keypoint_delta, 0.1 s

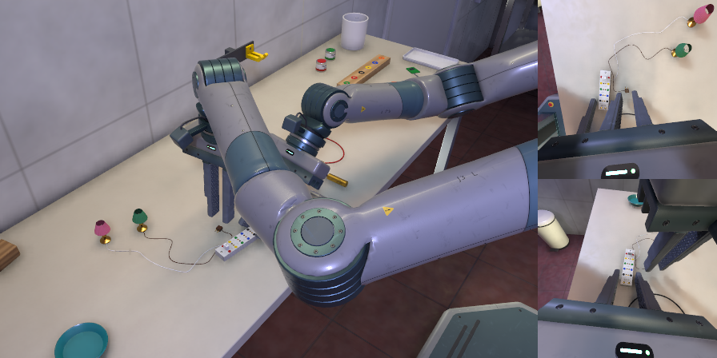R -25 635 636, -50 71 -50, -70 1 71, 36. L -88 616 655, -5 100 -7, -86 0 52, 23. Camera 654, 0 63 77, 100 0 0

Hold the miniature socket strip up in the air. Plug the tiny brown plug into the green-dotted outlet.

R499500499 L500505501500500500500500500
